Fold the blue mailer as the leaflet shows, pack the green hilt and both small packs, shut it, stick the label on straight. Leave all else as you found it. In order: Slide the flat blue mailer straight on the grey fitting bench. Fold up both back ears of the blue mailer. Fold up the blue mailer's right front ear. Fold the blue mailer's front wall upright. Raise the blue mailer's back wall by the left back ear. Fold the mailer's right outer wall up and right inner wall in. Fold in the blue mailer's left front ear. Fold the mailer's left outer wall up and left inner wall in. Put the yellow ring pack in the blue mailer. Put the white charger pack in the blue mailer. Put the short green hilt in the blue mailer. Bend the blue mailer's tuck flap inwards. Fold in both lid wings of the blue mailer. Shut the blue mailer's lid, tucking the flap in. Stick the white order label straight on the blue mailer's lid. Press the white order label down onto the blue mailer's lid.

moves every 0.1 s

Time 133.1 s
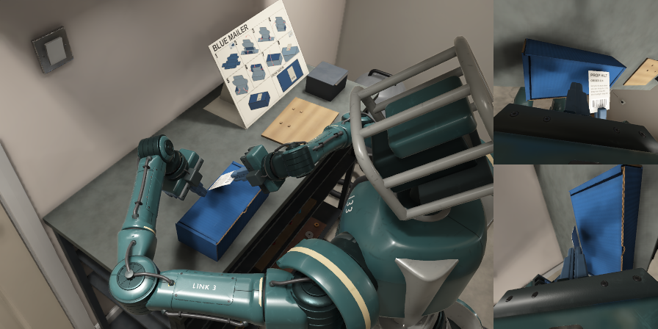C545 R489710445435565541555576466000e571697477 L468715435540589523540461583000e447677349

R506522495e508528491
R508523495e510528490
R508523495e512528489
R506519497e511525489
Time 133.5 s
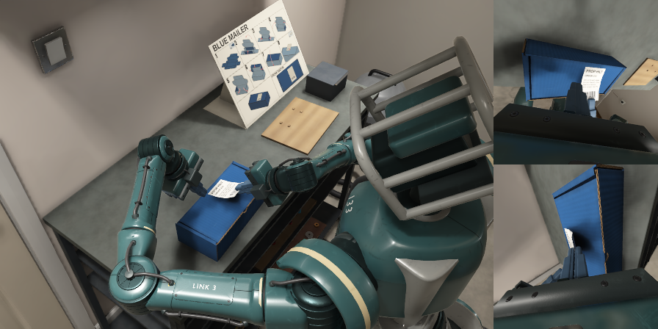C545 R492720443436565541555576466000e575709472 L468715435540589523540461583000e447677349

R504515498e510521490
R502509499e506512494
hold
hold
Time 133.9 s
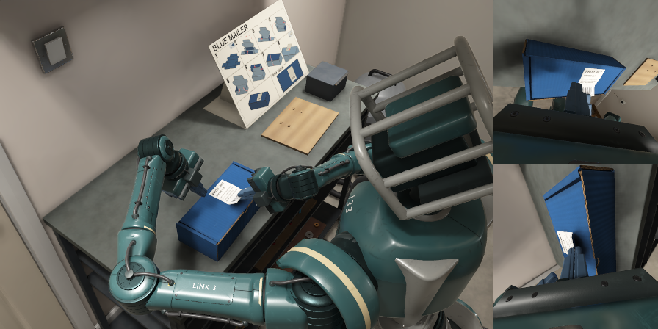C545 R493724442435564541555576466000e578715469 L468715435540589523540461583000e447677349

hold
L509502512
L520505525
L527511533
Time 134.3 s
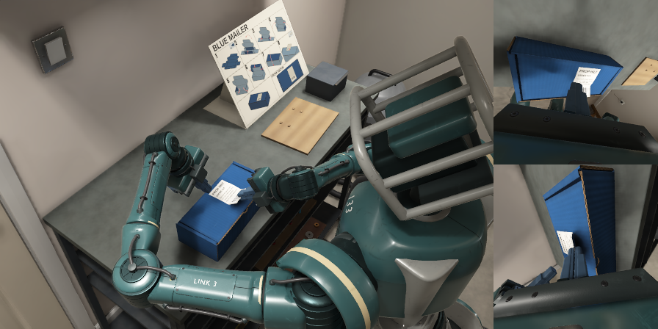C545 R493724442436565541555576466000e578715469 L472716441540589523540461583000e449678354

L526517533
L519521522e507507519
L509522510e504508507
L502517503e502508501
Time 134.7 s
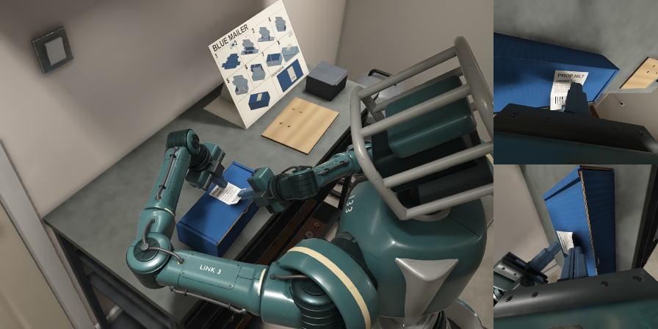C545 R493724442436565541555576466000e578715469 L480725450540589523540461583000e452681364

L501512500e500504498
L500507500
hold
hold
R500499500500500500512
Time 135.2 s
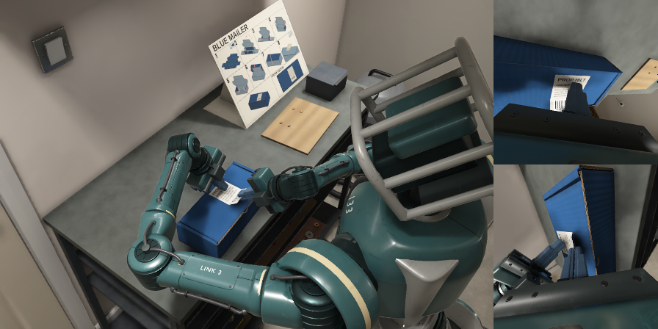C545 R493724442436565541555576466000e578715469 L481727451540589523540460582000e452682364

hold
hold
hold
R505496499
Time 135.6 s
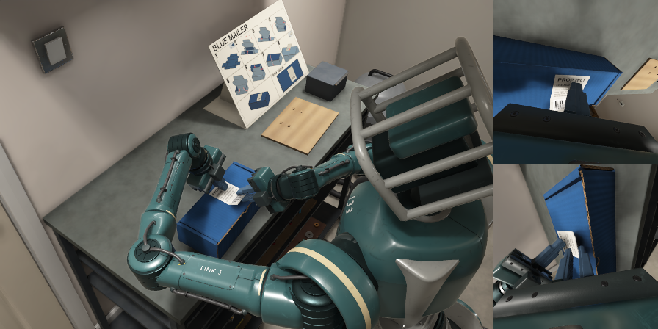C545 R493724442436565541555576466012e578715469 L481727451540589523540460582000e452682364

R515489497
R523485503500500500508
R526486518e523494515 L500504500
R526489530500501500514e533492520 L501499499
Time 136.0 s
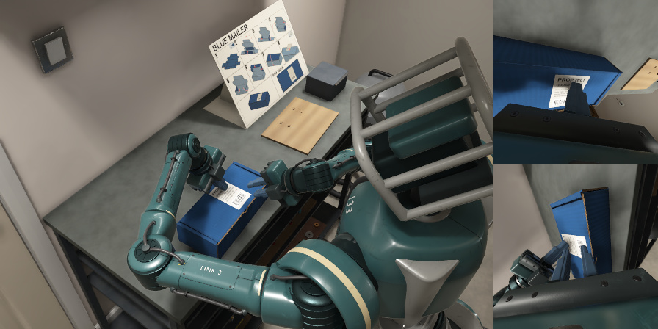C545 R502718445435565541555576466020e583714473 L481727451540589523540460582000e452682364

R523491533e536491520 L504490497
R521492533500500500518e538490518 L510488493
R521491534 L516497489
R521493534500500500518 L515508490
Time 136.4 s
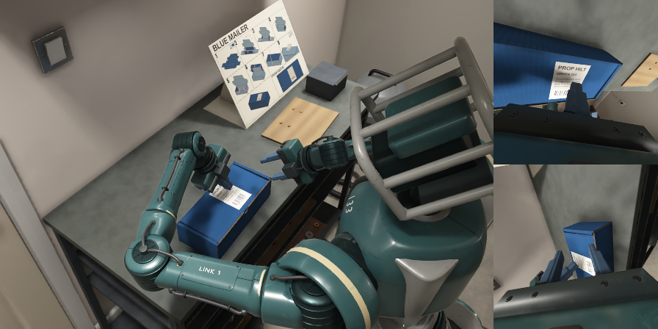C545 R512714459435564541555576466047e600710481 L485724448540589523540461583000e451681362

R520493534 L509515494
R519493530500500500514e538484508 L503514498
R516494525
R510496518 L500504499
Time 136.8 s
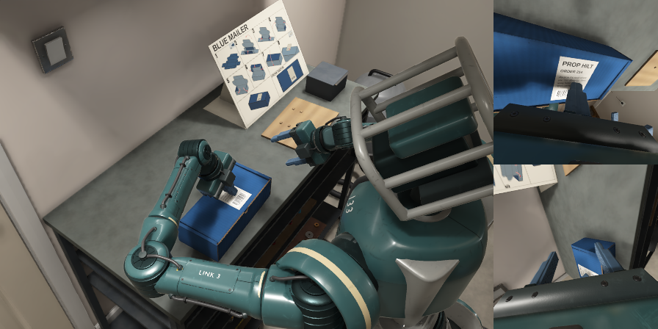C545 R521711472435564541555576466070e617703484 L487727446540589524540460582000e451682361

R504499509 L501498499
L504493497
L510489494
L513493491
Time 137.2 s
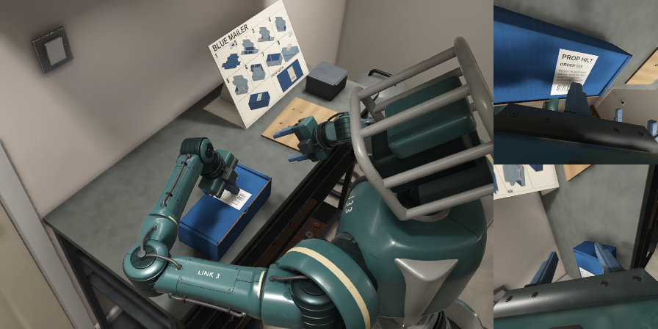C545 R522711475435565541555576466070e619703484 L489724445540589523540461583000e451681360

L514503490
L511511493
L505514497
L501512499
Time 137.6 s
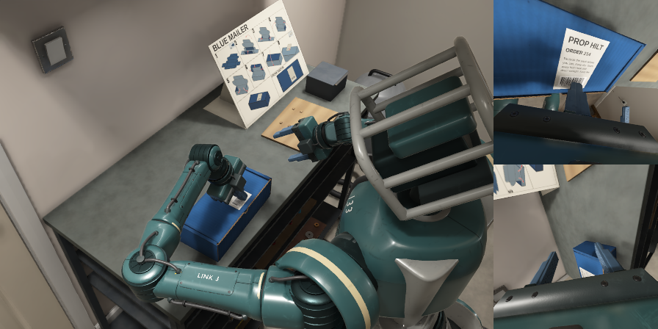C545 R522711475435565541555576466070e619703484 L494727442540589523540460582000e450683358

hold
L500508500
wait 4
R499501501
hold
hold
hold
